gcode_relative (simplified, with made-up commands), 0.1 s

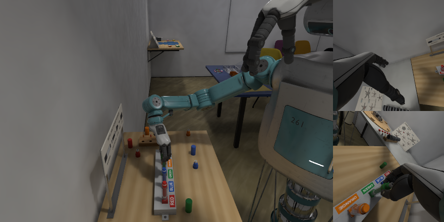R 476 -353 924, 3 1 -100, 21 98 1, 17, tips 15 31 124, 24 63 126, 6 63 125. L 473 28 1382, 0 0 -100, -100 0 0, 96, tips 15 12 123, 21 -106 124, 4 -106 125. Base. Camera 834 252 1465, -47 -77 -43, -85 53 -1

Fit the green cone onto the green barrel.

T1 G91 G1 X0.0 Y0.2 Z0.3 A0.1 B0.0 C-10.6 S2.2
